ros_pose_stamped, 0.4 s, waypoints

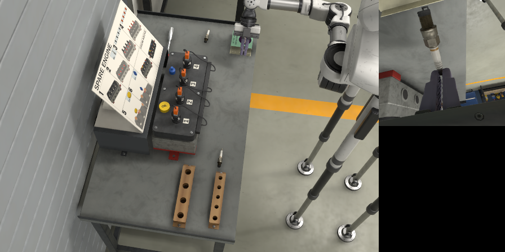R 604 -207 95, -8 61 -79, -99 -12 0, 4. Base. Camera 463 1059 1681, 14 -46 -87, -96 -29 0
pose: {position: {x: 0.6040, y: -0.2069, z: 0.0947}, orientation: {x: -0.709, y: 0.627, z: 0.243, w: 0.212}}
gripper: {position: 0.0044}
base: {forward: 0.0000, left: 0.0000, turn_left: 0.000}

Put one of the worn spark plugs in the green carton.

pose: {position: {x: 0.6080, y: -0.2240, z: 0.0706}, orientation: {x: -0.693, y: 0.613, z: 0.286, w: 0.249}}
gripper: {position: 0.0003}
base: {forward: 0.0001, left: 0.0001, turn_left: 0.000}
